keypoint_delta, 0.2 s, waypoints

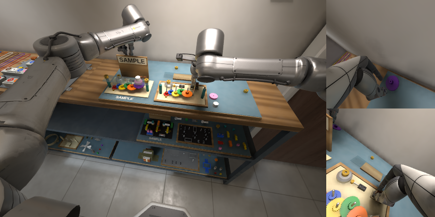R 140 370 511, 0 100 0, 17 0 98, 1, tips 16 38 134, 17 61 136, 7 49 68, -11 46 60. L -203 363 756, 0 100 0, 77 0 -64, 11, tips 15 -31 135, 17 -70 136, 7 -47 80, -11 -44 71. Base. Camera 1295, 0 74 68, 100 0 0

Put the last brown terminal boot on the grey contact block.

R501493499498500493501500508t499493500i499507500m500499503r500499503 L500500500504500498497500503t500500500i499499500m500500500r500500500 B500500500
